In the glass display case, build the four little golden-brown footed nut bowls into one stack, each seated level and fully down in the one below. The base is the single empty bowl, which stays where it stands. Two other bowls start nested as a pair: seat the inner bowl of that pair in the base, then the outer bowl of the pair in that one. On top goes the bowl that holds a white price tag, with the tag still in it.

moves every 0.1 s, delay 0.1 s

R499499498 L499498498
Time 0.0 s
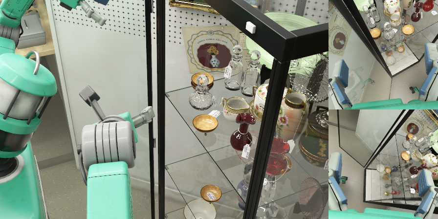C538 R475635409495551586594474521116e481637283 L456629527582556505506500400116e362659556

B499495500
B495483500
B490467500
B487454500
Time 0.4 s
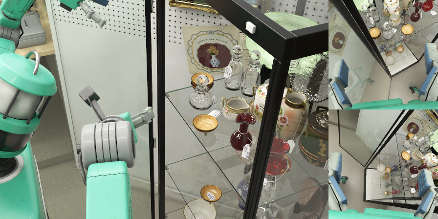C538 R475635408495552585594474521116e481637280 L456630526582556504506499400116e363659554

B486448500
B487452500
B490464500
B495483500
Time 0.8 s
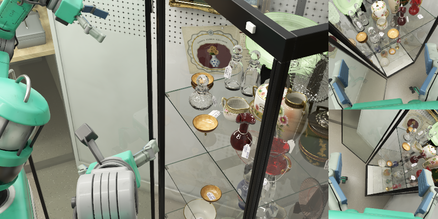C538 R478635380495550587594474520116e483639257 L459628498582557505505501400116e366657533

hold
hold
hold
hold
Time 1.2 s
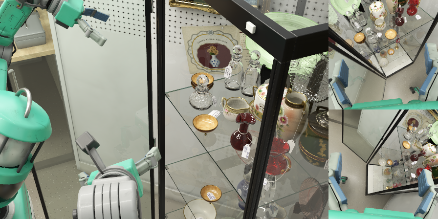C538 R478635382495551586594474521116e484635257 L458629500582557505506500400116e364661529

hold
hold
hold
hold
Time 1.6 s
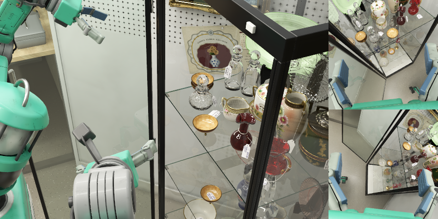C538 R477635382495551586594474521116e483637256 L458629501582556505506500400116e365659529

hold
hold
R497498503 L500503504501501501497 B500500500
L504507504504502503489
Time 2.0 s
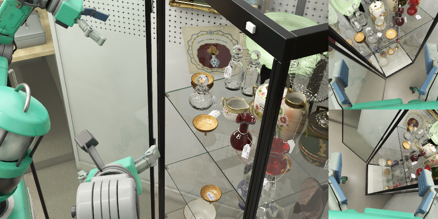C538 R478635381495551586594474521116e484637255 L459629499582557505506501400116e365659529

L511512505507505505500
L516517506510506507478
L519522509512508509500
L520525511514508510490
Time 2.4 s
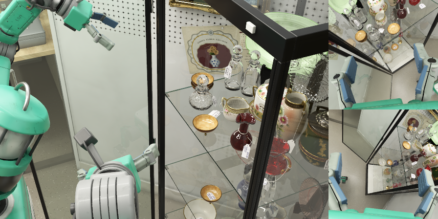C538 R478635381495551586594474521116e484637255 L464635502578563506498512401094e367659529

L521526512514508510500
R499499498 L521526512514508510491
L521525511514509510500
L520525512514509510490
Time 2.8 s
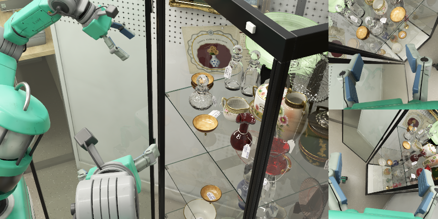C538 R478635381495551586594474521116e484637255 L473647508569572510483530406074e372658529

L520525512514509510500
L521525512514508510490
L521525512514508510500
L521526512514508510490
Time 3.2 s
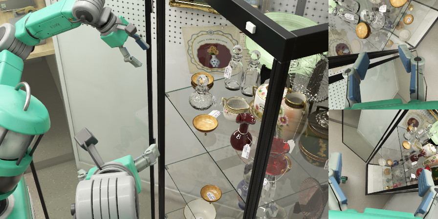C538 R478635381495551586594474521116e483637255 L482658514559579517466543416053e379656529

L521525512514509510500
L521525512514509510490
L521524512514509510500
L521525512514508509492
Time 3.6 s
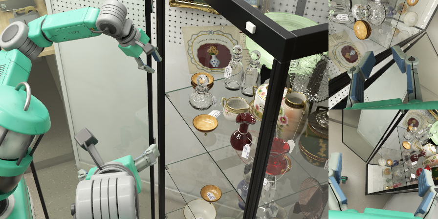C538 R478635381495551586594474521116e483637255 L491669520550583526449552431033e387654528

R499499498 L521525513514508509500
L522523514512507508497e525503497
L524522516509505506500
L526521519506503504500
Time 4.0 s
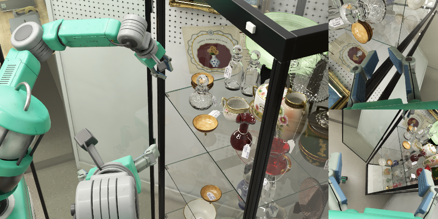C538 R478635381495551586594474521116e483637255 L500680526542583536435555447021e396654526

L527519522
L528519523501501500500
L526517522
L524514520
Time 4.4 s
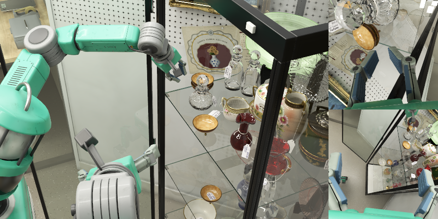C538 R478635381495551586594474521116e483637255 L512689535541583538432555451021e405656525

L517509515
L510505509
L504501503
hold
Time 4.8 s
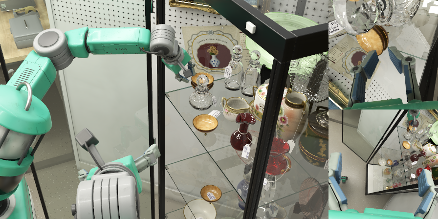C538 R478635381495551586594474521116e483637255 L519694541541583538433555451021e412658523

hold
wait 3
L499497498
L498496497
hold
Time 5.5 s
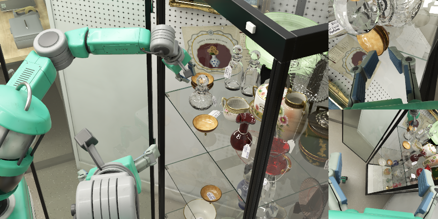C538 R478635381495551586594474521116e483637255 L519693541541583538433556451021e412658523

hold
L499498499
hold
L500499499
L502502500
L504506501
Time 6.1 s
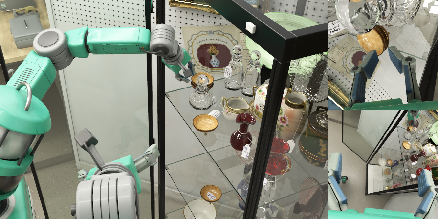C538 R478635381495551586594474521116e483637255 L519693541541583538433556451021e412658523

L507511503501499500500
L509514505
L508513504
L505510502
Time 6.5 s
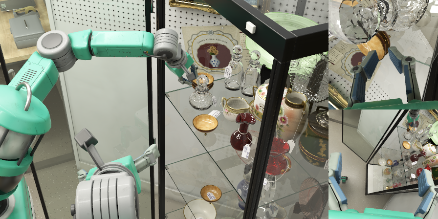C538 R478635381495551586594474521116e483637255 L522698543541583539433556451021e415659523

L502506501
L500504500
L500501499
hold
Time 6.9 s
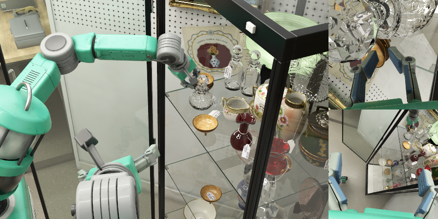C538 R478635381495551586594474521116e483637255 L524702544541583539433556451021e416661523

hold
L499498499500500500479
hold
hold
hold
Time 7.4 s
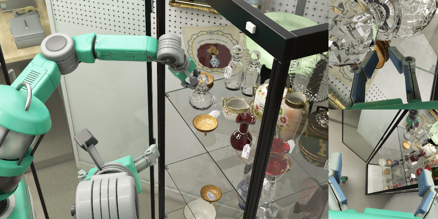C538 R478635381495551586594474521116e483637255 L524702544541583539433556451021e417661523

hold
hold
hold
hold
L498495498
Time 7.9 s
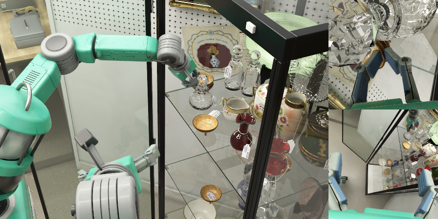C538 R478635381495551586594474521116e483637255 L524702544541583539433556451006e417661523

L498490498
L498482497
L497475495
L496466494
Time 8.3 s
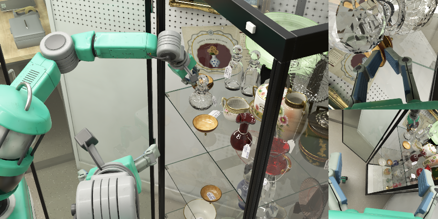C538 R478635381495551586594474521116e483637255 L524698543541583539433556451009e416660522

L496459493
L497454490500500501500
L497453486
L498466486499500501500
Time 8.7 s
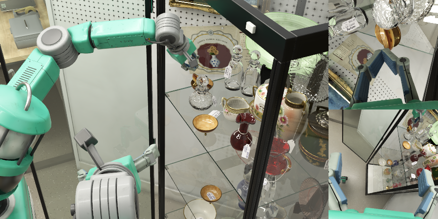C538 R478635381495551586594474521116e483637255 L523682540540583538433555451000e417654519

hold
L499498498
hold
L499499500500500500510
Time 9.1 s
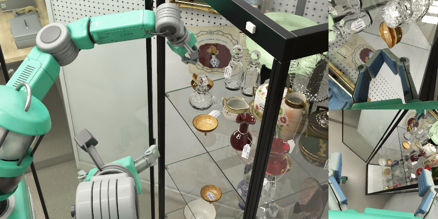C538 R478635380495551586594474521116e483637255 L522676538540584538432555450000e418650517

L499501500500500501506
L500504502500500502509
L501509505500500503500
L502513507499499504517
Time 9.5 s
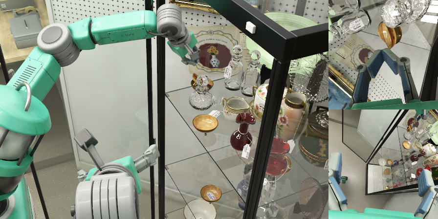C538 R478635380495551586594474521116e483637255 L523677539538584538431553450009e419650517

L502516509499499505500
L502517509499499506519
L501515508499500505500
L501512506500500504500
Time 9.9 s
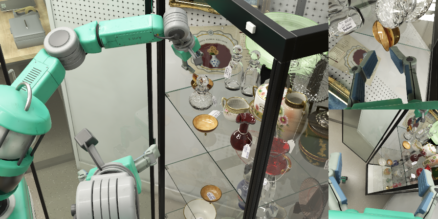C538 R478635381495551586594474521116e483637255 L524684542531588537428547449025e423653516

L500508504500500503500
L500503501500500502500
L499500500
L498499499500500500503
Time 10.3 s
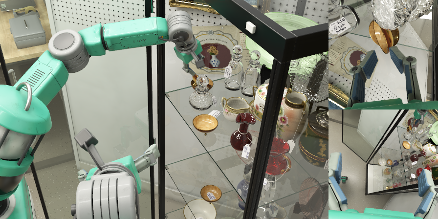C538 R478635381495551586594474521116e483637255 L525688544528589536426544449025e426654514

L498499499500500500503
L499498499500500500503
hold
hold
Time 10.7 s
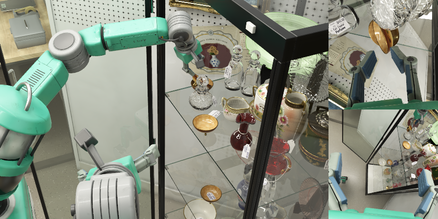C538 R478635381495551586594474521116e483637255 L525688544528589536426544449028e426654514

hold
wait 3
L498504499
L498510499
L499515499500499500500
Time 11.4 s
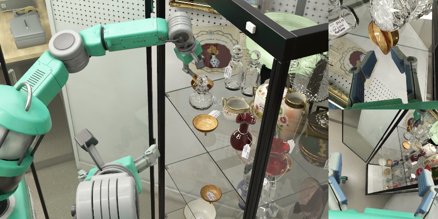C538 R478635380495551586594474521116e483637255 L525689544528589536426544449028e426654515

L500515499
L500512499
L499508499
L498503499
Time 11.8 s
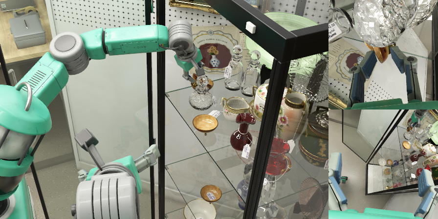C538 R478635381495551586594474521116e483637255 L525696544527589536427544448028e426657516

hold
hold
L499498499500500500472
hold
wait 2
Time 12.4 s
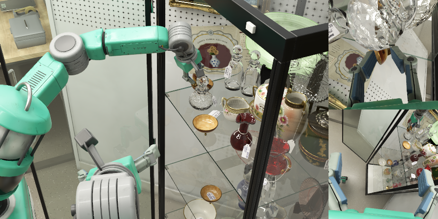C538 R478635381495551586594474521116e483637255 L525696544527589536427544448028e426657516

hold
hold
hold
hold
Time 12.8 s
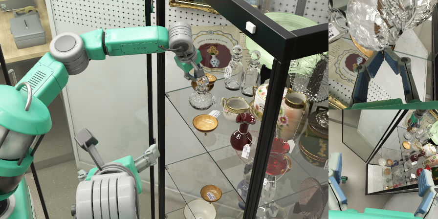C538 R478635381495551586594474521116e483637255 L525697544527589536427543448003e426657516

hold
hold
L497500499503500498500
L496502500506500497500
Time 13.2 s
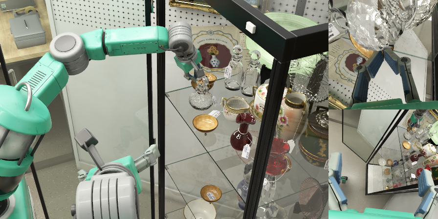C538 R478635381495551586594474521116e483637255 L525697544527589536427544448003e426657516

L494505500510500495500
L494506500511500494500
L494506500510500495500
L496504499507500496515
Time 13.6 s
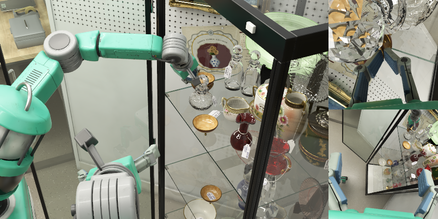C538 R478635381495551586594474521116e483637255 L523699545533581548430556455003e420657519

L498501499504500498500
L499499499
hold
hold
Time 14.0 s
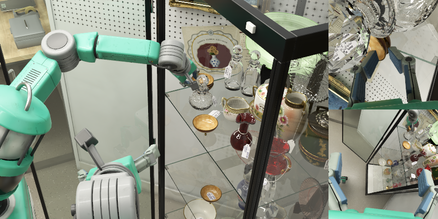C538 R478635381495551586594474521116e483637255 L523701545535578552432559458021e418657520

hold
L500500497497501499500
L501501495493503498500
L501502495491504497500
L501502496491504497500
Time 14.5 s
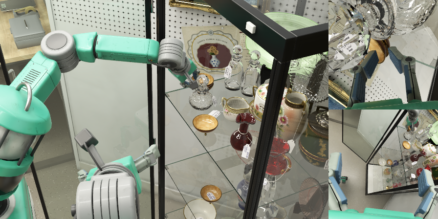C538 R478635380495551586594474521116e483637255 L523701544538580546431558456021e418658521

L501501496
hold
hold
L499498499500500500479
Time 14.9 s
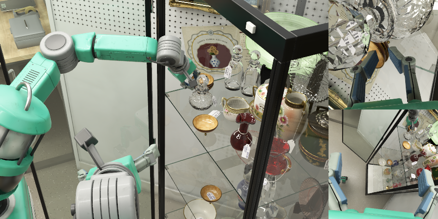C538 R478635381495551586594474521116e483637255 L524702543541582540431556454021e416660522

hold
hold
hold
hold
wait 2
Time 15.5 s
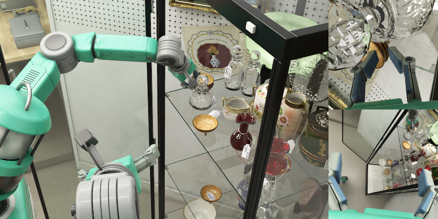C538 R478635381495551586594474521116e483637255 L524702543541582540431556454021e416660522

hold
hold
hold
hold
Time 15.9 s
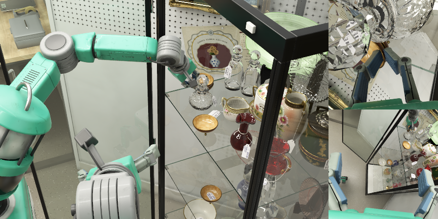C538 R478635381495551586594474521116e483637255 L524702543540582540431556454005e416660522

hold
L498495498
L498490498
L498482497
L497475495
L497466494
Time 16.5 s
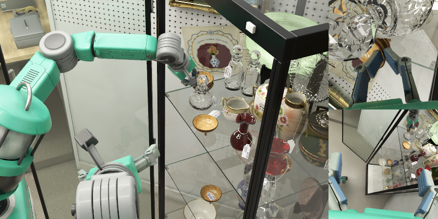C538 R478635381495551586594474521116e483637255 L523699543541582540431556454005e416659522

L497459493500500501500
L497454490499500501500
L496453487
L497459480
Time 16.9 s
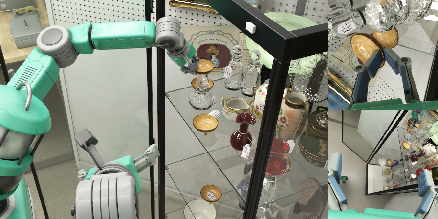C538 R478635381495551586594474521116e483637255 L523684540540583539431555454005e417652519

L498468470500500501500
L499481459
L500491450e508492491
L500497446
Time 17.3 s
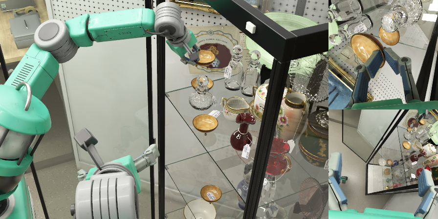C538 R478635381495551586594474521116e483637255 L522671529539583539430554453005e418645514

L500500446
L500505450
L500511455
L499520462
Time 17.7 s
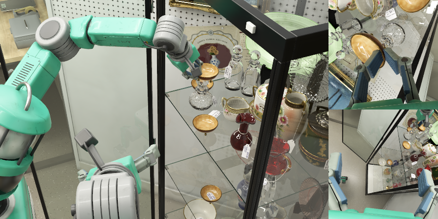C538 R478635380495551586594474521116e483637255 L522672508539583539430555453005e421642511

L498526468
L498528474
L498526478
L498519484
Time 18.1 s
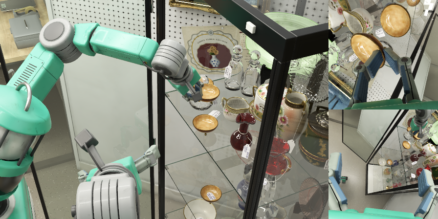C538 R478635380495551586594474521116e483637255 L522682494539583539430555453005e424643509

L498511490
L498504496
hold
L499499500
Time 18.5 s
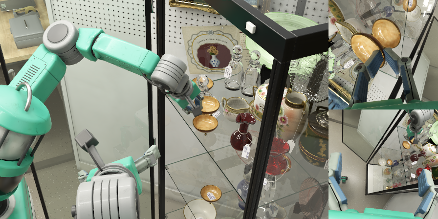C538 R478635380495551586594474521116e483637255 L522688489539583539430554453005e426644508

hold
hold
hold
L498498501
L498499501
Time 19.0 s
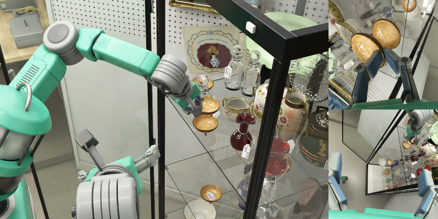C538 R478635380495551586594474521116e483637255 L522688489539583539430554453005e426644508

L498499501
hold
hold
hold
L499505500
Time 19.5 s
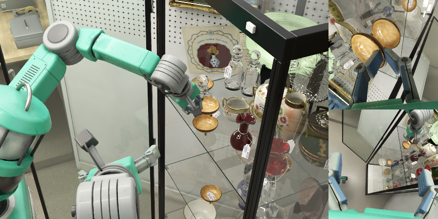C538 R478635380495551586594474521116e483637255 L522689489539583539430554453005e426644509

L499513500499500499500
L499522501
L499524501498500499500
L499522500
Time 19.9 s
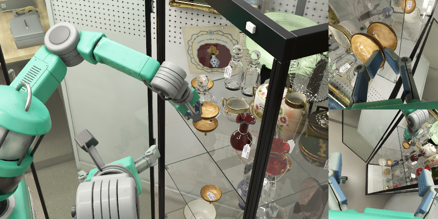C538 R478635380495551586594474521116e483637255 L522695490539584538431554453005e426646510

L499515500
L498508500e503508502
L498504500
hold
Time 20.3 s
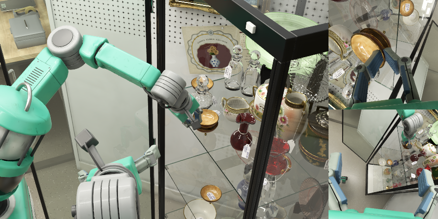C538 R478635380495551586594474521116e483637255 L522702490540584537431554452005e427649511

L499499500
hold
hold
L499498500500500500515
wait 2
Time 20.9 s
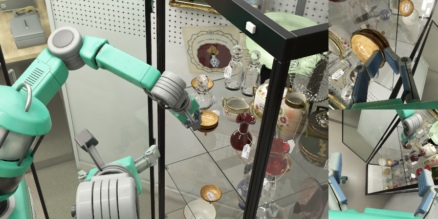C538 R478635380495551586594474521116e483637255 L523702490540584537431554452005e427650511

hold
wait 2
L498498500
L497496498
L495492497
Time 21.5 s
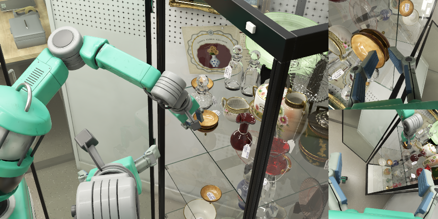C538 R478635380495551586594474521116e483637255 L522702490540584537431554452021e427650511

L492487497
L490484500501500499500
L488483510501501498500
L487485522502501498500
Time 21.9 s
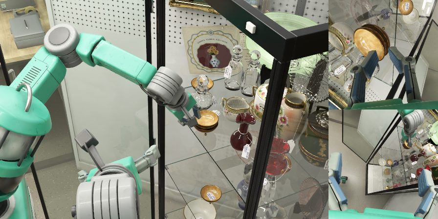C538 R478635380495551586594474521116e483637255 L520697489541583538431555453021e425648512

L487489537502502498500
L488491547503502497500
L489493552503502496500
L489494552503502496500
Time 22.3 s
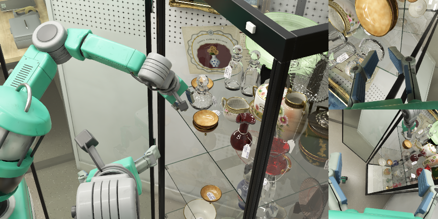C538 R478635380495551586594474521116e483637255 L515693505545580539432559456021e415649518

L491495550503502497500
L494497548503502497500e482515513
L501502544502502498500e491516510
L506508539502501499500
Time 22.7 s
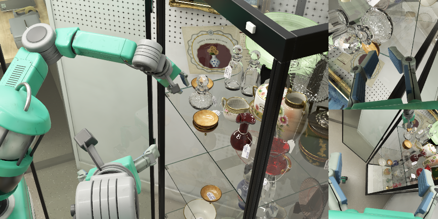C538 R478635380495551586594474521116e483637255 L512692525549577540433563461021e404654524

L511512532
L512511526501500499500
L509508517
L505504510
